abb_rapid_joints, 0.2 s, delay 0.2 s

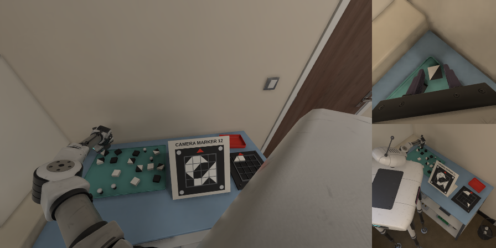R joints -19 94 120 52 -81 -52 -68, 1015 2 52, 49 21 -85, 40 -92 0, 47. Torso joints 671. Base. Head -40 37. Camera 236 -56 677, 61 -52 -60, -65 -76 0
MoveAbsJ [-18.9,93.7,120.1,52.3,-81.0,-52.3,-67.5], vmax, fine, tool0;
g_MoveTo 46.9;
Set_torso [671.3];
Set_base [0.0,0.0,0.0];
Set_head [-40.4,36.9];

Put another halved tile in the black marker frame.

MoveAbsJ [-18.3,91.4,120.4,50.8,-79.4,-51.2,-68.2], vmax, fine, tool0;
